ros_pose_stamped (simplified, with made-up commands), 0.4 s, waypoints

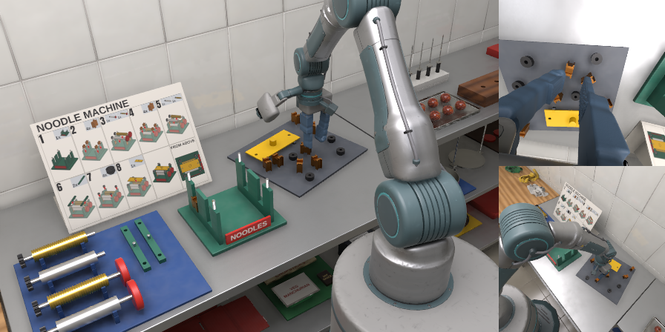R 525 -262 107, 0 1 -100, 22 98 1, 28. Base. Camera -325 705 928, 62 -54 -57, -68 -73 -5
pose: {position: {x: 0.5248, y: -0.2621, z: 0.1073}, orientation: {x: -0.109, y: -0.994, z: -0.005, w: 0.000}}
gripper: {position: 0.0278}
base: {forward: 0.0000, left: 0.0000, turn_left: 0.000}

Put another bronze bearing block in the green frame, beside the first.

pose: {position: {x: 0.5225, y: -0.2802, z: 0.0634}, orientation: {x: -0.108, y: -0.994, z: 0.000, w: 0.000}}
base: {forward: -0.0001, left: -0.0003, turn_left: 0.000}
